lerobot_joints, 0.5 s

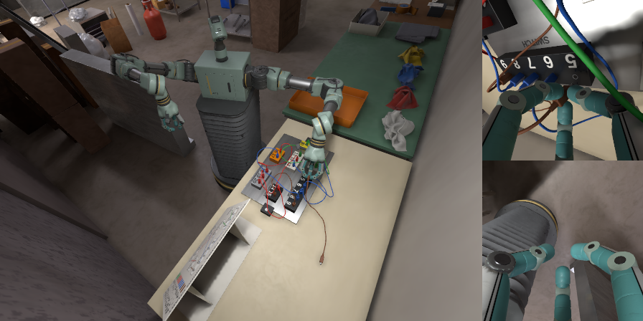R joints 126 30 -104 104 -92 106 -54, 436 -120 228, 0 0 -100, 0 -100 0, 23, tips 0 -19 146, 17 9 147, -17 10 147. L joints 82 86 -78 99 -117 76 169, 496 541 85, 50 -3 -86, -86 5 -51, 9, tips 0 15 146, 12 -1 145, -10 -3 144. Torso joints 264. Base. Camera 1060 469 947, -55 -24 -80, -27 96 -10
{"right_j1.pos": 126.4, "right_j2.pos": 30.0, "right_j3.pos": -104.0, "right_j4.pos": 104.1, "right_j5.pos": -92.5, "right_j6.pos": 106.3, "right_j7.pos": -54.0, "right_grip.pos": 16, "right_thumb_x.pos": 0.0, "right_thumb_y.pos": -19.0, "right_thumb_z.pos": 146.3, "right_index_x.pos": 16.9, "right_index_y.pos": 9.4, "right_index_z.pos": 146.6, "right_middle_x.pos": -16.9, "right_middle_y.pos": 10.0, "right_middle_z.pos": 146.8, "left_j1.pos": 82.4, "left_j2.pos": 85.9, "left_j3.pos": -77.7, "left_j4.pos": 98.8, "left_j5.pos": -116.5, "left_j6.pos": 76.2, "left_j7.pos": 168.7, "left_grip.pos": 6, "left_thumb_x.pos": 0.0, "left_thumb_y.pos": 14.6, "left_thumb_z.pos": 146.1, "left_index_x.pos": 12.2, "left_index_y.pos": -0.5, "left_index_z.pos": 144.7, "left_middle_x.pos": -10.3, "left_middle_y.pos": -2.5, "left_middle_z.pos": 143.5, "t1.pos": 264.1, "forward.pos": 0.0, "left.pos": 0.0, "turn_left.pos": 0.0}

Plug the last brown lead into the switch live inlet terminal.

{"right_j1.pos": 126.4, "right_j2.pos": 30.0, "right_j3.pos": -104.1, "right_j4.pos": 104.1, "right_j5.pos": -92.5, "right_j6.pos": 106.3, "right_j7.pos": -54.0, "right_grip.pos": 16, "right_thumb_x.pos": 0.0, "right_thumb_y.pos": -19.0, "right_thumb_z.pos": 146.3, "right_index_x.pos": 17.0, "right_index_y.pos": 9.4, "right_index_z.pos": 146.5, "right_middle_x.pos": -16.6, "right_middle_y.pos": 9.8, "right_middle_z.pos": 146.7, "left_j1.pos": 81.6, "left_j2.pos": 86.1, "left_j3.pos": -78.0, "left_j4.pos": 98.7, "left_j5.pos": -115.9, "left_j6.pos": 74.6, "left_j7.pos": 169.1, "left_grip.pos": 0, "left_thumb_x.pos": 0.0, "left_thumb_y.pos": 14.5, "left_thumb_z.pos": 146.4, "left_index_x.pos": -3.3, "left_index_y.pos": 0.7, "left_index_z.pos": 137.1, "left_middle_x.pos": 4.3, "left_middle_y.pos": -0.1, "left_middle_z.pos": 135.9, "t1.pos": 264.1, "forward.pos": 0.0, "left.pos": -0.1, "turn_left.pos": 0.0}
